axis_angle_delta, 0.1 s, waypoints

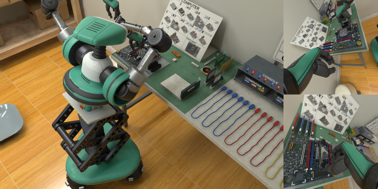R 411 64 961, 0 1 -100, 88 -48 0, 20, tips 15 23 124, 15 71 125, 7 44 74, -10 40 66, -21 39 60. L 455 365 1024, 1 0 -100, -49 87 -1, 13, tips 15 -33 125, 24 -61 126, 7 -61 126, -10 -41 66, -21 -39 59. Base. Camera -416 -951 1964, 44 51 -74, 76 -65 -1

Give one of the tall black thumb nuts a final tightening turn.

right position: 1.7 0.0 0.1; rotation: 0.01 -0.01 1.00 24.9; gripper: 2.0; thumb: 0.0 0.1 0.0; index: 0.0 0.0 0.0; middle: 0.0 0.0 0.0; ring: 0.0 0.0 0.0; little: 0.0 0.0 -0.1
left position: 0.0 0.0 0.0; rotation: -0.17 -0.39 0.91 0.8; gripper: 1.4; thumb: 0.0 0.0 0.0; index: 0.0 0.0 0.0; middle: 0.0 0.1 0.0; ring: 0.0 0.0 0.0; little: 0.0 0.0 0.0
base: 0.0 0.0 0.0
